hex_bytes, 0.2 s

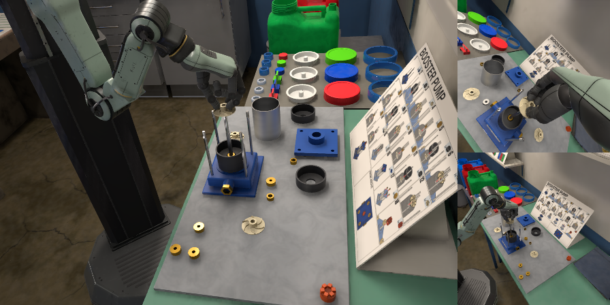R -78 487 835, 0 100 0, 99 0 11, 13, tips 19 40 149, 31 72 150, 8 72 150, -13 50 73. Base. Camera 1548, -8 61 79, 99 13 0

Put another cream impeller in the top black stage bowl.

80480385B8008007E4FFF800800800800800800800800800800800800800800800
